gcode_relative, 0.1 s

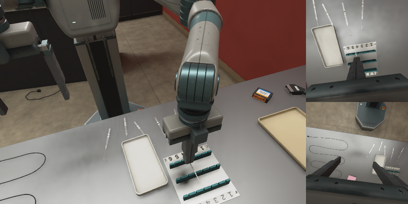R 645 -166 258, 0 0 -100, 0 100 0, 128. L 799 165 60, 1 0 -100, 0 100 0, 1. Camera 1057 7 548, -71 19 -68, 31 95 -6

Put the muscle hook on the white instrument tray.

T2 G91 G1 X-12.3 Y-17.2 Z3.4 A0.1 B-0.4 C0.2 S0.0
